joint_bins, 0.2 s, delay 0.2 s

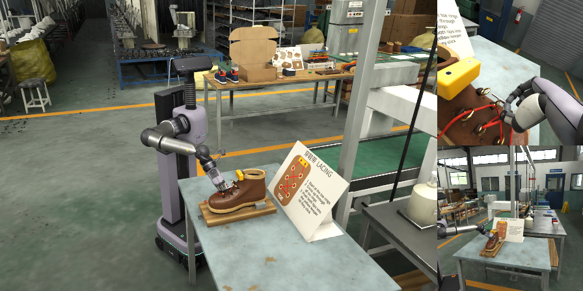R joints 123 65 56 89 -98 -47 71, 609 -307 147, 23 38 -90, 84 -55 -2, 0, tips 14 32 91, 16 44 92, 5 37 56, -8 35 50. Torso joints 676. Base. Camera 1419 -1215 968, -62 65 -44, 73 68 -1

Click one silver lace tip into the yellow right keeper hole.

128 128 128 128 128 129 127 0 128 128 128 128 128 128 128 128 128 128 128 128 128 128 128 128
